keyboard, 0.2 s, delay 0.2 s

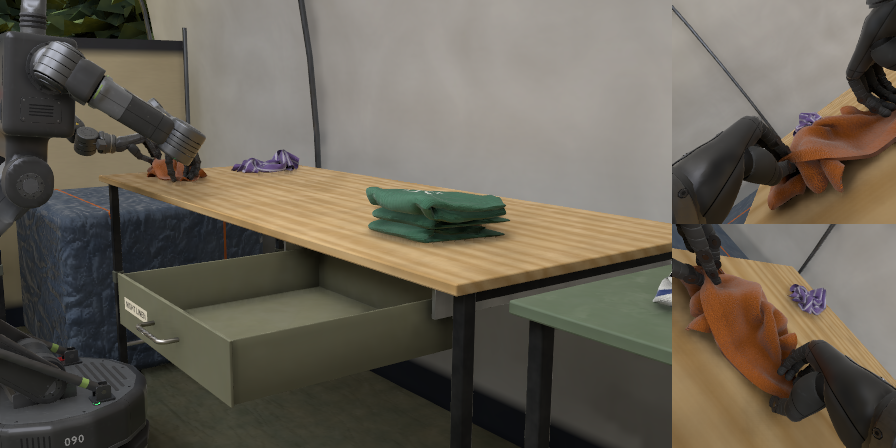R -469 266 2293, 2 100 4, 62 -4 78, 32, tips 15 21 125, 21 68 126, 4 68 125, -13 63 122, -27 71 109. L -576 229 2451, 65 71 28, -65 71 -29, 0, tips 16 -36 125, 21 -50 126, 4 -50 127, -13 -47 122, -27 -49 109. Base. Camera 1062, 0 18 98, 100 0 0

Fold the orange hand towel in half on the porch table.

R> d1 w2 x17 thumb 0 3 0 index 0 -3 0 middle 0 -3 0 ring 0 -4 0 little 0 -3 0
